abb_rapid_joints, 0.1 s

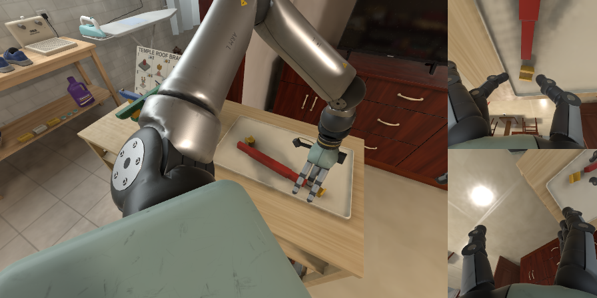R joints 132 -3 -127 69 -71 52 66, 591 -12 294, 0 0 -100, 0 100 0, 126, tips 0 -75 145, 23 74 147, 0 74 147, -23 74 147. L joints -51 141 32 112 -42 20 -2, 508 243 81, 1 -16 -99, 93 37 -5, 47, tips 0 33 145, 23 -103 129, 0 -32 146, -23 -103 129. Torso joints 673. Base. Head 65 48. Camera 89 73 598, 28 60 -75, 91 -42 0
T_ROB_R: MoveAbsJ [132.1,-2.6,-126.5,68.9,-71.5,52.3,66.2], vmax, fine, tool0;
T_ROB_R: g_MoveTo 126.1;
T_ROB_R: Set_thumb [0.0,-75.3,145.1];
T_ROB_R: Set_index [23.0,73.6,146.7];
T_ROB_R: Set_middle [0.0,73.6,146.7];
T_ROB_R: Set_ring [-23.0,73.6,146.7];
T_ROB_L: MoveAbsJ [-50.8,141.1,32.1,111.7,-42.1,20.2,-1.6], vmax, fine, tool0;
T_ROB_L: g_MoveTo 47.1;
T_ROB_L: Set_thumb [0.0,33.3,144.8];
T_ROB_L: Set_index [23.0,-102.7,128.9];
T_ROB_L: Set_middle [0.0,-31.5,146.1];
T_ROB_L: Set_ring [-23.0,-102.7,129.1];
Set_torso [673.4];
Set_base [0.0,0.0,0.0];
Set_head [64.9,48.0];

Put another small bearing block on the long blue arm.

T_ROB_L: MoveAbsJ [-53.9,143.8,34.3,108.8,-41.3,20.5,-3.3], vmax, fine, tool0;
T_ROB_L: g_MoveTo 46.8;
T_ROB_L: Set_thumb [0.0,33.4,144.8];
T_ROB_L: Set_index [23.0,-102.1,129.3];
T_ROB_L: Set_middle [0.0,-31.6,146.1];
T_ROB_L: Set_ring [-23.0,-102.1,129.1];
Set_base [-0.1,0.2,0.0];
